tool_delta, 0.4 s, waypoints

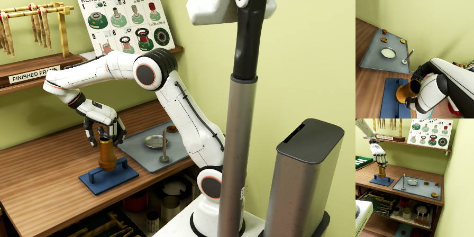R -264 750 1211, 1 100 0, 98 -1 17, 57, tips 22 27 177, 34 106 178, 9 106 178, -14 57 94, -30 56 84. Base. Camera 923, 1 47 88, 100 -2 0

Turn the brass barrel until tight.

R499501499499501418500t500500500i500500500m500500500r500500500l500500500 B500500500
